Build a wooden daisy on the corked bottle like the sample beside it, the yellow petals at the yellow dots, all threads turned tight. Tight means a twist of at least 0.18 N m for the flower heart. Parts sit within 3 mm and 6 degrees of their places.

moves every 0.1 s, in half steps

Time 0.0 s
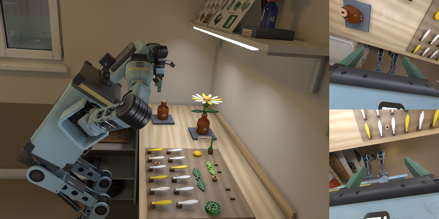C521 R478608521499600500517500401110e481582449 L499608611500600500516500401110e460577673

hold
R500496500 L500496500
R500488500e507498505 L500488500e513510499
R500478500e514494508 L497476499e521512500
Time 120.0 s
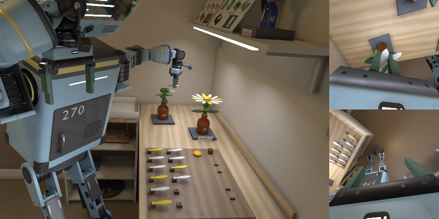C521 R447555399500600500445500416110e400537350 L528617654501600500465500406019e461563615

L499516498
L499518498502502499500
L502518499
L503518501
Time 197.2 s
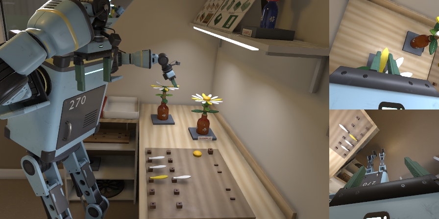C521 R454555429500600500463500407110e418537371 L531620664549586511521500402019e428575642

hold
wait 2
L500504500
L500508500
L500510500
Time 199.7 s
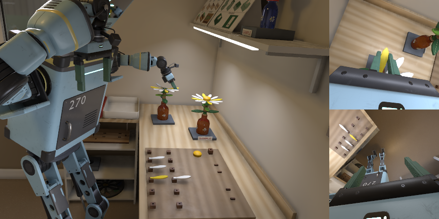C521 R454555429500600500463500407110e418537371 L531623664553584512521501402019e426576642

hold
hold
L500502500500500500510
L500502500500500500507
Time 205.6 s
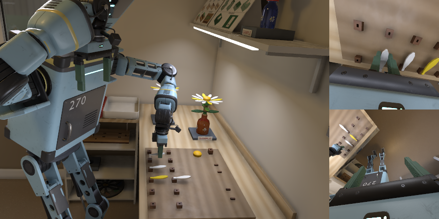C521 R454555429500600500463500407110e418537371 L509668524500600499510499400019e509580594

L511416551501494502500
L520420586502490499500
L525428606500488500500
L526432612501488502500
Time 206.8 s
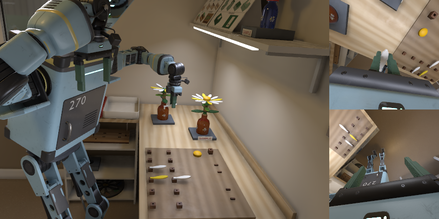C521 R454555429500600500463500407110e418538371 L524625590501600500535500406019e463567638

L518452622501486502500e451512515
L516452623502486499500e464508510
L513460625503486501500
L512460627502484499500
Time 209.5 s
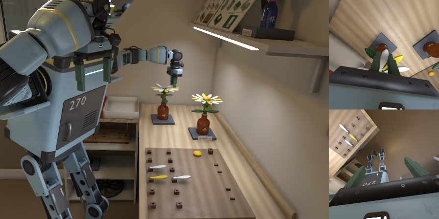C521 R454555429500600500463500407110e418537371 L526622672500600501562500422019e454568641

L500518500
L499512498
hold
hold
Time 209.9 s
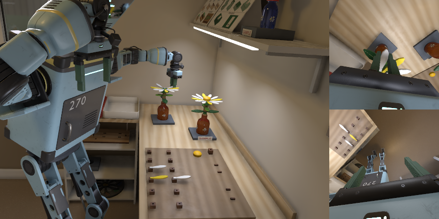C521 R454555429500600500463500407110e418537371 L526624671501600501562500422019e454568641

hold
L500500500500500500510
L500500500500500500507
hold
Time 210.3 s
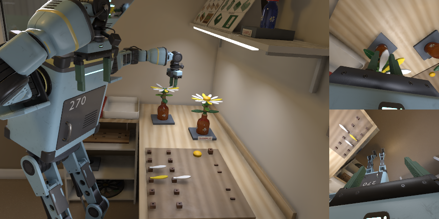C521 R454555429500600500463500407110e418537371 L526624671501600501562500422026e454568641

hold
L500490500
L500470500
L499454482500502500500
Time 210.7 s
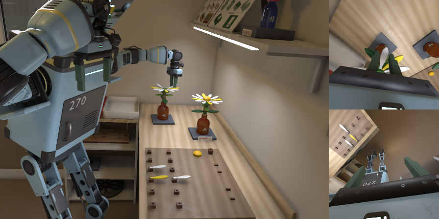C521 R454555429500600500463500407110e418537371 L526620671501600501562500422026e454568641

L497448455500504500500e481504504
L494460422500508500500e473514505
L493482393500510500500
L490504376501512502508
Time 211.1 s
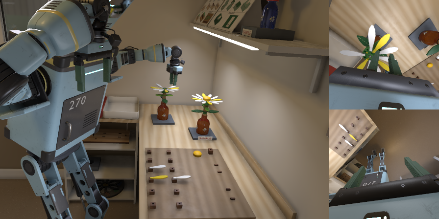C521 R454555429499600500462500407110e418538371 L525613656501600501558501419026e449570642

L490508369500512500500
L490516369498512501500
L490520369497512502500e500506500
L489524370498512501500e511508498
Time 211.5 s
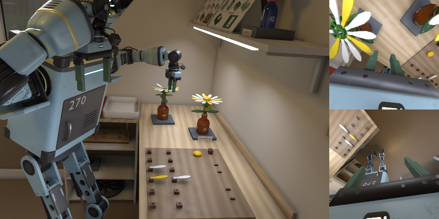C521 R454555429500600500463500407110e418537371 L522616625501600502550501413034e446570642

L491526371498512501500
L491530371498512501500
L490532372498512501500
L491534373498514501500
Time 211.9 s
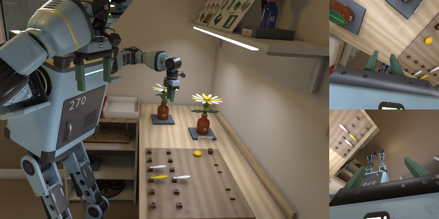C521 R454555429500600500463500407110e418537371 L519622598501600502542501409034e453569641

L490538376497512502500
L489542374497512502500
L490542376497512499500
L491544378499512498500
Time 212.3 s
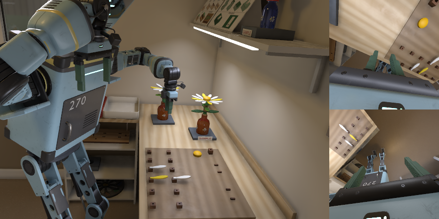C521 R454555429500600500463500407110e418537371 L517631571501600501533501406034e471566635

L492546380500512500500e604494444
L493548381498512501500
L494546383497512499500
L491552382498512501500
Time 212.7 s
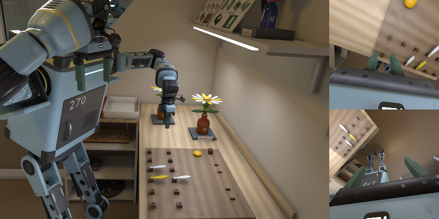C521 R454555429500600500463500407110e418537371 L515642545500600501525500403034e493567620

L491552382500512500500e592516395
L491554382500514500500e580522388
L492556384497514499500e567530384
L493558386497512499500e553536385
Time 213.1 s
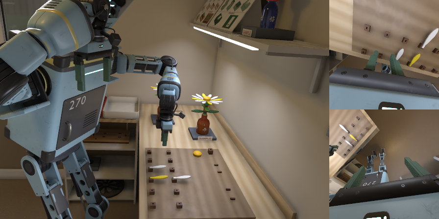C521 R454555429500600500463500407110e418537371 L513652523500600500516500401034e510571596

L493558393500510500500e541540388
L495552408499510498500e525536404
L495554440e510534434
L496544470498504501500e502526464
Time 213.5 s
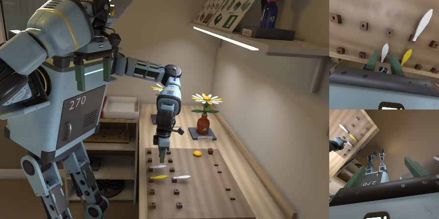C521 R454555429500600500463500407110e418537371 L511665503500600501510501401034e516579575

L499528491
L502512499
L500502500499500498500
L500500500
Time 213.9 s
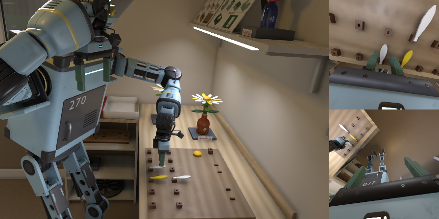C521 R454555429500600500463500407110e418537371 L511668503500600500509500400034e516582573

hold
hold
hold
L501510502
L501522502
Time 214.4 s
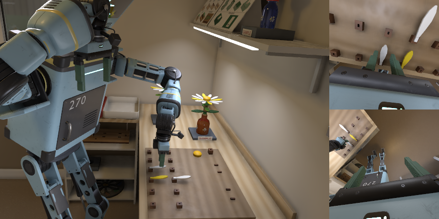C521 R454555429500600500463500407110e418537371 L511669503500600500509500400034e515582574

L501532502
L501536502
L498530501
L500518500
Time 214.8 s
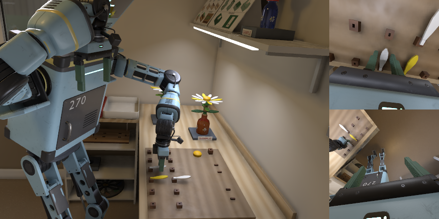C521 R454555429500600500463500407110e418537371 L511676503500600500509500400034e515586572

hold
hold
L500500500500500500475
hold
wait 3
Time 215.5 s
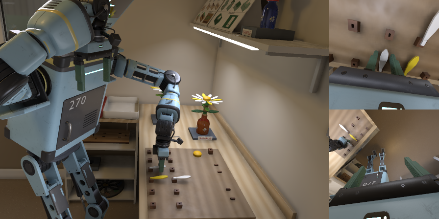C521 R454555429500600500463500407110e418537371 L511676503500600500509500400026e515587572

hold
hold
hold
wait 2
L500482500
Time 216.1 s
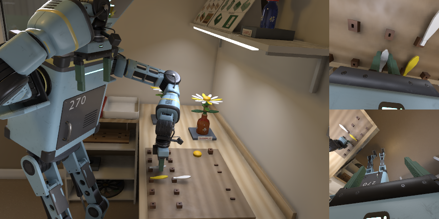C521 R454555429500600500463500407110e418537371 L511676503500600500509500400019e515587572

L501462502
L501438506500498500500e507462517
L500422516500496500500e505452527
L501414546501490502500e495448559
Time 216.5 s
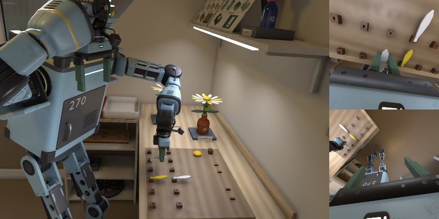C521 R454555429500600500463500407110e418538371 L511664505500600500511500401019e516580576

L503414580500484500500e480448593
L502426603500480500500e464456612
L502432610501478502500e449464615
L503434612501478502500e436466616
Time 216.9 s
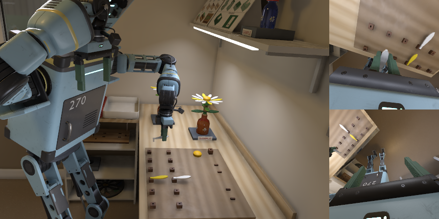C521 R454555429500600500463500407110e418537371 L512647525500600499524499403019e509570599

L501438613503478501500e426472611
L502440615502478499500e413480604
L503442616500478500500e402486597
L504446618501478502500
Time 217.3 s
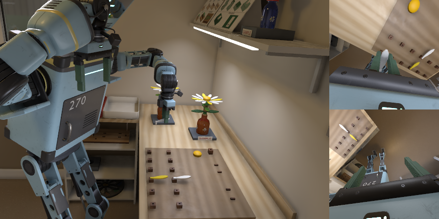C521 R454555429500600500463500407110e418537371 L513632552500600499542499409019e490565622

L504446618501478502500
L503450619503478501500
L504452621502476499500
L505456623502476499500
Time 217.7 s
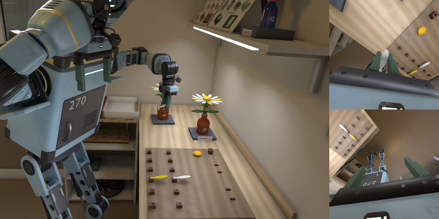C521 R454555429500600500463500407110e418537371 L514622578501600500557499417019e467567637

L506458624503478501500e412518528
L506462624503478501500e425520518
L506468624501476502500e435518512
L505472627501476502500e447512508
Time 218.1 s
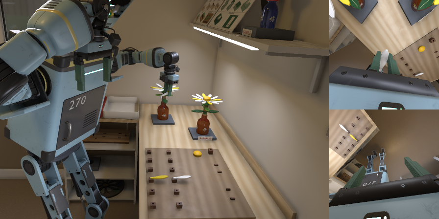C521 R454555429500600500463500407110e418537371 L515615602500600500568500427019e450571642

L506474629502476499500e456510505
L506476629502478499500e467500503
L504482630503478501500e476486503
L506488629503476501500
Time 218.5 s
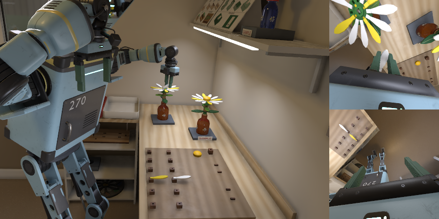C521 R454555429500600500463500407110e418538371 L516609633500600500581500441019e442571643

L508492632503476498500
L507498630502478499500
L507502630502478499500e518496499
L508508625502478499500e531496498
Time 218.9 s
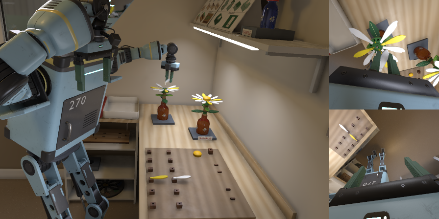C521 R454555429500600500463500407110e418537371 L517609661500600499590499456019e443569643

L508514616504480500500e539496496
L506528585504486500500e533494497
L504540551503492501500e521498497
L504532523e511498498
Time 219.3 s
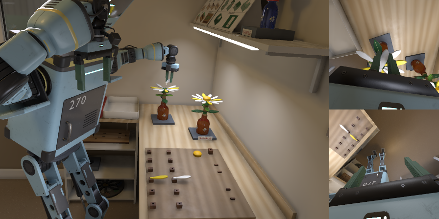C521 R454555429500600500463500407110e418537371 L518614676500600500593500464019e449568642

L504520507e506502499
L503506501
hold
hold
hold
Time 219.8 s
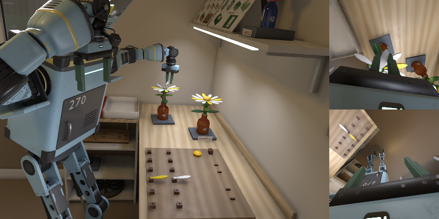C521 R454555429500600500463500407110e418537371 L519617677500600501593500464019e449568642

hold
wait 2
L500508500
L500516500
L498518501
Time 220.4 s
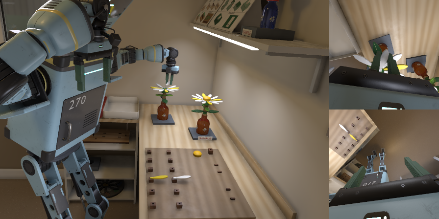C521 R454555429500600500463500407110e418537371 L519619677500600501593500464019e449568642

L499518503
L501518502
L500520500
L499516498
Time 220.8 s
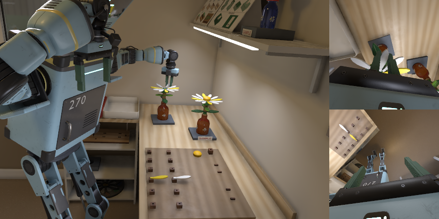C521 R454555429500600500463500407110e418537371 L519623677500600501593500464019e449569642

L499512498
hold
hold
hold
hold
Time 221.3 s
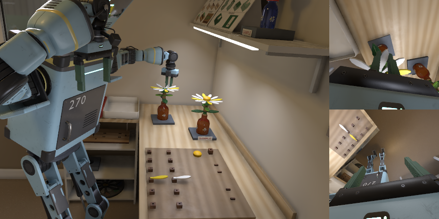C521 R454555429500600500463500407110e418537371 L518624677500600501593500464019e449569642

L500500500501500502510
L500500500501500502507
hold
hold
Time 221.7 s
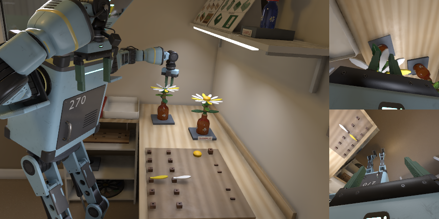C521 R454555429500600500463500407110e418537371 L518624677499600501593501464026e449569642

L500498500
L500482500
L500462496
L499450470500504500500
